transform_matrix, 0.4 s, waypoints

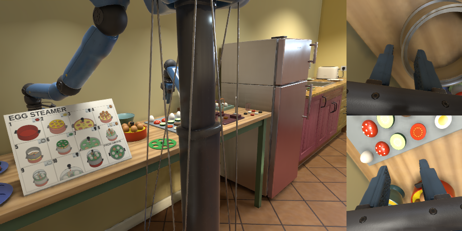R 418 -261 199, 29 -4 -96, -92 25 -29, 47. L 642 430 106, 0 0 -100, -77 64 0, 34. Base. Camera -667 566 446, 75 -61 -25, -64 -77 -5
right matrix: -0.251 -0.924 0.287 0.418 -0.967 0.250 -0.041 -0.261 -0.034 -0.288 -0.957 0.199; gripper: 0.047
left matrix: -0.637 -0.771 0.001 0.642 -0.771 0.637 -0.005 0.430 0.003 -0.004 -1.000 0.106; gripper: 0.034
base: 0.000 0.000 0.000

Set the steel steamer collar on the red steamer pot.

right matrix: -0.250 -0.925 0.287 0.418 -0.967 0.250 -0.037 -0.263 -0.038 -0.287 -0.957 0.198
left matrix: -0.657 -0.754 0.000 0.640 -0.754 0.657 -0.001 0.431 0.001 -0.001 -1.000 0.062
base: 0.000 -0.002 0.000
